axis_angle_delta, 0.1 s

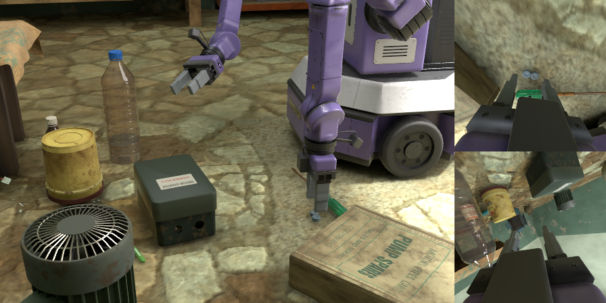R 572 84 224, 61 72 -34, -71 68 18, 50. L 295 402 47, 0 1 -100, 1 -100 -1, 52. Camera 619 1444 661, -11 -90 -42, -99 12 -1

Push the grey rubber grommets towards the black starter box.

right position: 0.0 0.0 0.0; rotation: -0.32 0.83 0.45 0.1
left position: 0.0 0.0 -0.2
